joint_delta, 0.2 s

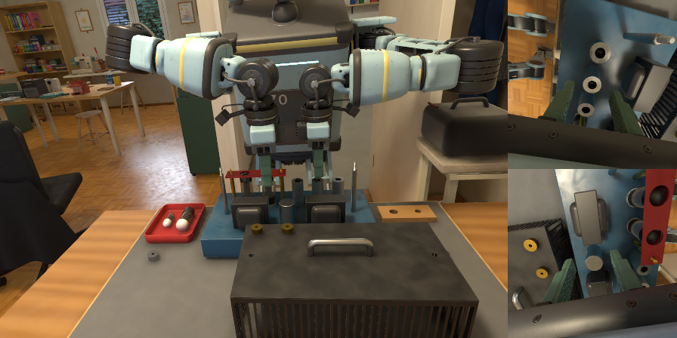R joints 132 20 -107 103 103 -76 -16, 461 -49 384, 0 0 -100, -100 -9 0, 50. L joints 114 27 -91 124 87 -90 7, 365 68 354, 0 1 -100, 100 -1 0, 50. Torso joints 412. Base. Camera 1102 20 691, -90 -14 -41, -11 99 -9

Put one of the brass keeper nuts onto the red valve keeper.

R469444504365504488397501 L500501500500500500500500 B500500500
